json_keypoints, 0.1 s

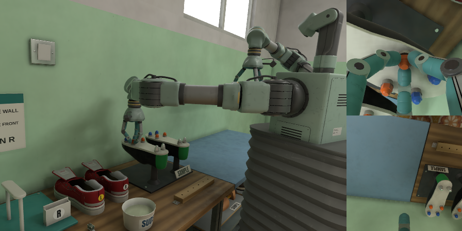R 379 -58 444, 0 0 -100, 0 100 0, 142, tips 0 -82 147, 71 41 147, -71 41 147. L 553 457 183, -1 0 -100, 18 98 0, 11, tips 0 14 147, 11 -7 147, -13 -7 146. Base. Camera -407 834 483, 84 -51 -17, -50 -86 6
{"right": {"points": [379.2, -58.2, 563.8, 378.9, -139.5, 444.0, 378.9, 22.6, 443.6], "thumb": [0.0, -81.8, 146.7], "index": [70.7, 40.8, 146.7], "middle": [-70.7, 40.8, 146.7]}, "left": {"points": [553.6, 456.9, 302.7, 555.7, 472.4, 182.7, 550.0, 441.6, 182.7], "thumb": [0.0, 13.6, 146.9], "index": [11.1, -6.7, 146.7], "middle": [-12.7, -6.9, 146.1]}, "base": [0.0, 0.0, 0.000]}

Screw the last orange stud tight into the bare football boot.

{"right": {"points": [379.0, -58.7, 563.8, 378.9, -139.8, 443.8, 378.8, 22.3, 443.7]}, "left": {"points": [552.9, 455.4, 302.8, 559.9, 462.5, 182.8, 544.6, 449.1, 182.8], "thumb": [0.0, 2.7, 141.8], "index": [-0.7, 1.1, 139.9], "middle": [-0.5, -0.9, 139.5]}, "base": [0.1, 0.0, 0.000]}
